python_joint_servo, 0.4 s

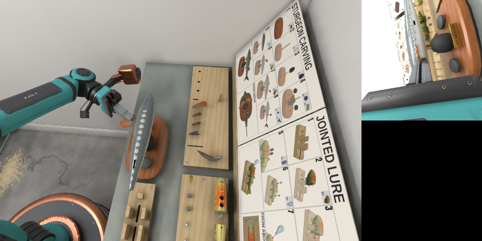R joints -7 0 117 -79 95 26, 607 -150 989, -4 -99 -13, -5 13 -99, 3. Base. Camera 390 -524 1645, 40 30 -87, 56 -83 -3
arm.servo_j([-0.127, 0.009, 2.044, -1.378, 1.657, 0.445])
arm.gripper.move(0.003)
base.move(0.000, 0.000, 0.000)

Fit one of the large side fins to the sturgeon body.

arm.servo_j([-0.110, 0.015, 2.039, -1.386, 1.643, 0.442])
arm.gripper.move(0.000)
